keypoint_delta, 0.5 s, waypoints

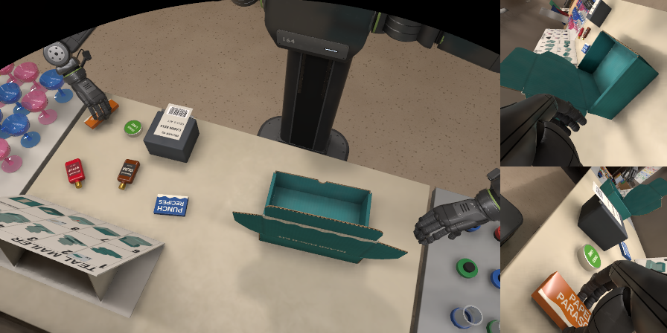R -474 918 710, -8 98 -16, 82 -3 -57, 30, tips 14 15 105, 17 58 105, 4 58 105, -11 55 102, -23 54 92. L 389 789 269, -11 95 -30, 99 9 -8, 62, tips 13 -3 104, 18 -77 105, 3 -77 105, -10 -77 102, -23 -78 91. Base. Camera 942, -2 87 49, 100 2 0

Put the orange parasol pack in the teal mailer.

R564430456512499491488500508t501524494i500487496m500493498r500497500l500500500 L501500500504501499495500501t500500501r499500500l500501500 B500500500
